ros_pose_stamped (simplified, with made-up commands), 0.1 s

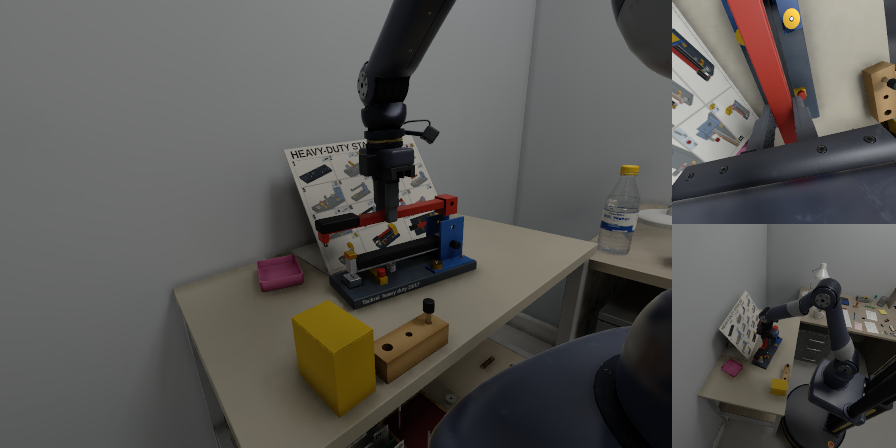R 523 -5 146, 0 0 -100, -100 -7 0, 24. Camera 24 268 318, 90 -31 -31, -35 -93 -8
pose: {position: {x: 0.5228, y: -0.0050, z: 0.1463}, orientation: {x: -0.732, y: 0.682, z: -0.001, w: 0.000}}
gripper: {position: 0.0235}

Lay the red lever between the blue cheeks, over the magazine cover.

pose: {position: {x: 0.5208, y: -0.0042, z: 0.1436}, orientation: {x: -0.731, y: 0.681, z: -0.032, w: 0.033}}
gripper: {position: 0.0000}
